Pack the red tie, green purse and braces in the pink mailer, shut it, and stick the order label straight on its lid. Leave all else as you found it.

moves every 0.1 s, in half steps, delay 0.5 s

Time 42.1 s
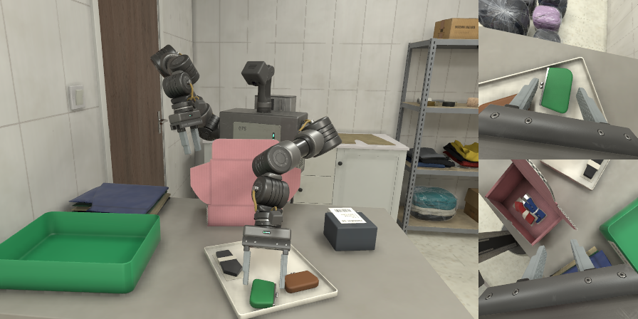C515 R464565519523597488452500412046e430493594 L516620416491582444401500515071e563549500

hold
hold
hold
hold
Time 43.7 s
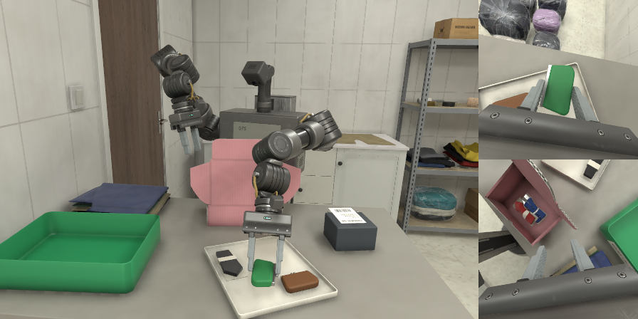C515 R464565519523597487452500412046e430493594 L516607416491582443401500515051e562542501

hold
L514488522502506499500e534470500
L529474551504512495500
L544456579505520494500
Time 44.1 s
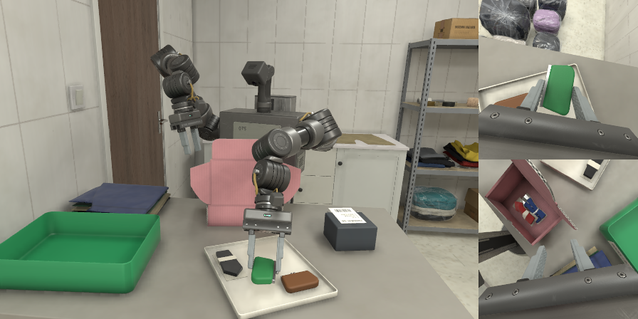C515 R464565519523597488452500412046e430493594 L516607416491582444401500515051e562542501

L553450597508526494500
L556444605511532492500
L556446605513536491500
L552444606510538490500e600446536
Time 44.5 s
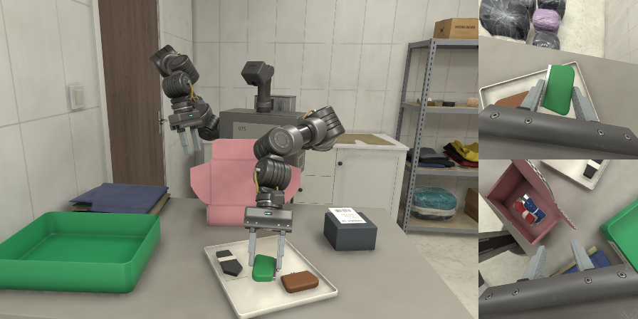C515 R464565519523597488452500412046e430493594 L518605421490583445402501519051e569536501

L553444607510540490500e596450542
L552442610511544492500e593460544
L549444610511546495500e590468546
L546444612509546496500
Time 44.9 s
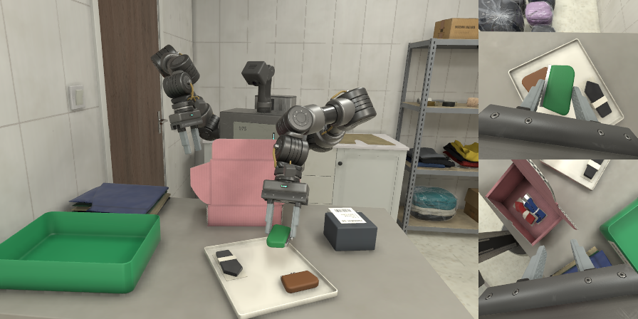C515 R464565519523597488452500412046e430493594 L529594442483586452409505540051e593523506

L545442613509548496500
L540442614508548497500
L534442616506546498500
L529444619506546498500e561488550
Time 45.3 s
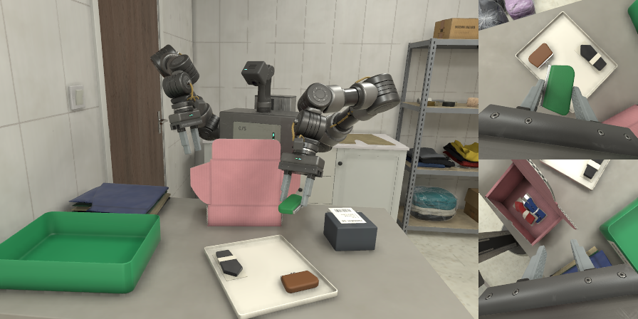C515 R464565519523597488452500412046e430493594 L540582464475590464425506566051e613514515

L520448621506544501500e552490549
L506458619504542502500e541494540
L492472612504536502500e526496526
L471496600505532504500e506496508
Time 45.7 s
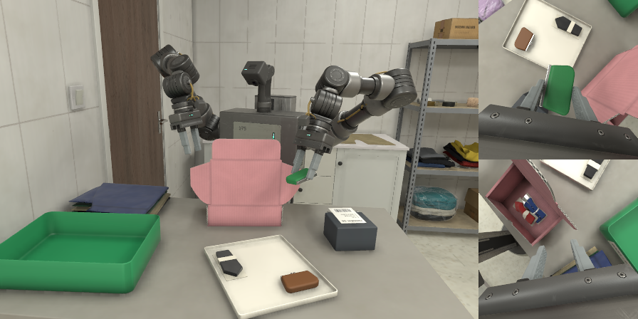C515 R464565519523597488452500412046e430493594 L548570488467592478452504587051e629512525

L449518586504528505500e486496491
L432546563502524503500e462496471
L422568542502520503500e440498454
L417586525502512503500e422502443
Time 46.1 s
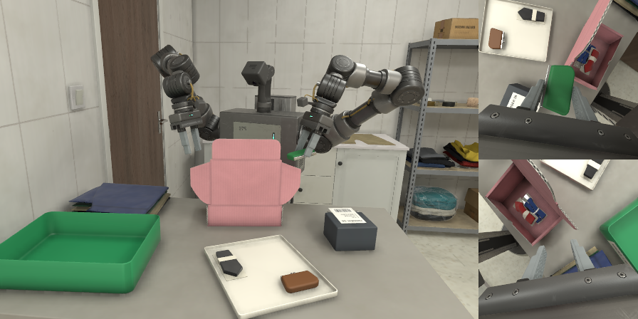C515 R464565519523597488452500412046e430493594 L550562512461592490479502598051e638510533

L418596512e407508439
L422604504e400520436
L428610500e396534434
L438612496e401548438
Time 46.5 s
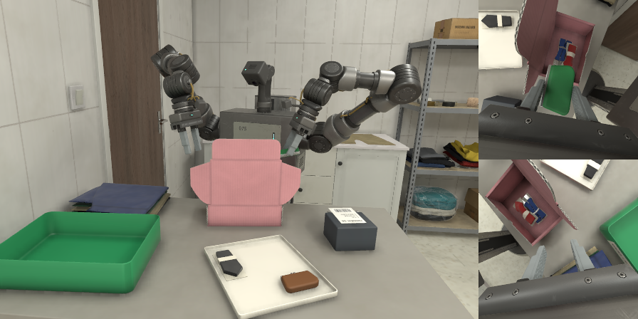C515 R464565519522597487452500412046e430493594 L538570526459591498496500600051e630509528

L448614493e412560443
L468606496e433564452
L486592498e455562461
L496564501
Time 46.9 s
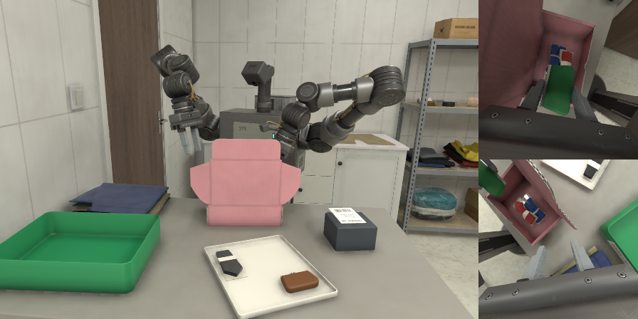C515 R464565519522597488452500412046e430493594 L522592528458591500498500600051e610512515

L500540500498500501519
L500518500
hold
hold
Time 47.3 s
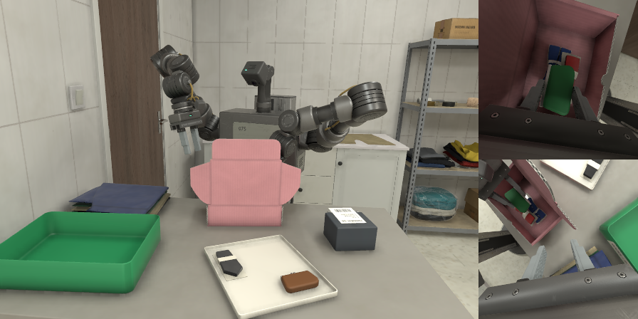C515 R464565519523597488452500412046e430493594 L514613527458591500498499600051e596524505

hold
hold
hold
hold
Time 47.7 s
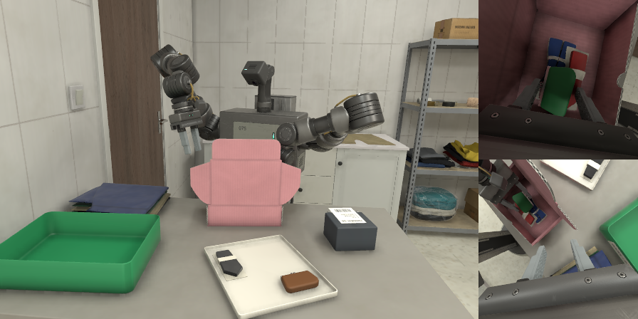C515 R464565519523597488452500412046e430493594 L514618527457590499498500600070e594529503

L498498501
hold
hold
hold
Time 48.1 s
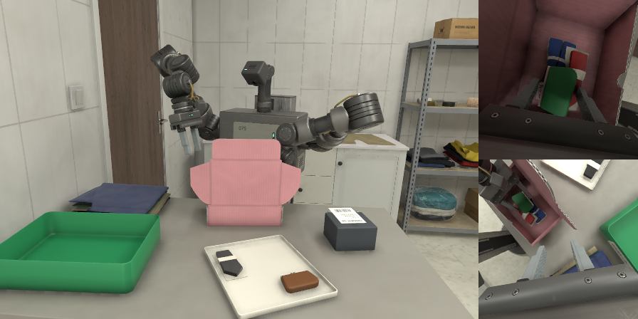C515 R464565519523597488452500412046e430493594 L514618527458591499498500600070e594529503

L500478500
L500454500502498499500
L500426500500486497500
L504410499501470494483e505414548
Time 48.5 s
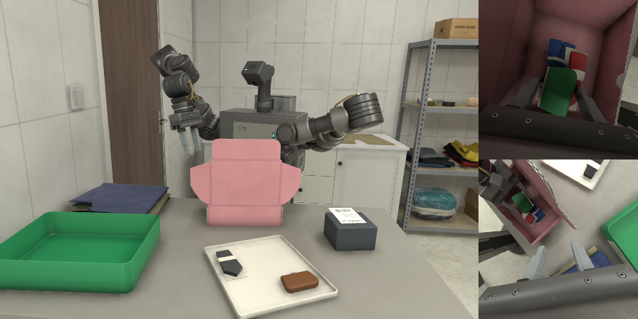C515 R464565519523597488452500412046e430493594 L514618527458591499498500600070e594528503

L523408501503454493500e512406561
L542418504503446493475e524414564
L547442508499456496500
L542462507500472497500
